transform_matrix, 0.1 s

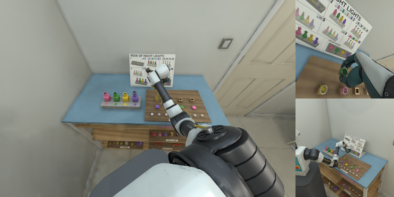R 519 -459 145, -1 0 -100, 63 -78 0, 22, tips 15 28 124, 24 64 125, 6 66 125, -10 42 56, -22 42 51. Base. Head -32 49. Camera 59 -46 680, 56 -34 -76, -52 -85 0
matrix: 0.780 0.626 -0.006 0.519 0.626 -0.780 -0.003 -0.459 -0.007 -0.002 -1.000 0.145; gripper: 0.022; thumb: 0.015 0.028 0.124; index: 0.024 0.064 0.125; middle: 0.006 0.066 0.125; ring: -0.010 0.042 0.056; little: -0.022 0.042 0.051
base: 0.000 0.000 0.000
head: -0.551 0.854

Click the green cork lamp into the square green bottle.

matrix: 0.665 0.747 0.004 0.552 0.747 -0.665 0.001 -0.409 0.003 0.003 -1.000 0.151; gripper: 0.008; thumb: 0.018 0.055 0.114; index: 0.022 0.050 0.120; middle: 0.005 0.053 0.120
